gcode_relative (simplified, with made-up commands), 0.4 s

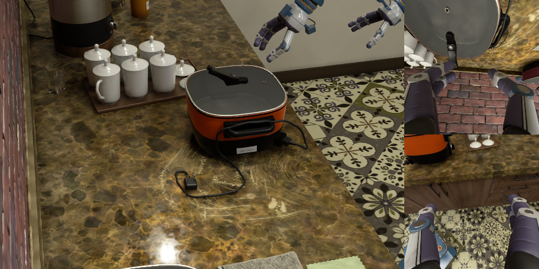R 598 -286 163, 58 54 -61, 67 -74 -1, 126, tips 0 -75 146, 12 74 147, -12 74 147. L 692 258 317, 44 46 -77, -74 68 -2, 60, tips 0 39 146, 12 -38 146, -12 -37 146. Camera -19 1763 1158, 43 -71 -56, -85 -52 0

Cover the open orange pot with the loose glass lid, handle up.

M2
